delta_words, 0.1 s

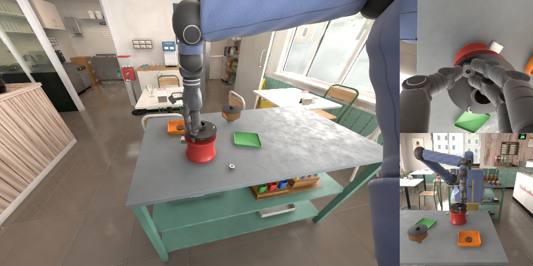R -29 307 475, 0 100 1, -34 -1 94, 10, tips 0 -17 177, 15 16 178, -15 15 178. Camera 1335, 0 57 82, 100 0 0

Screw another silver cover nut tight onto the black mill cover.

R left 1 down 1 near 1 cw 5 close 10t500508497i500492498m500494498
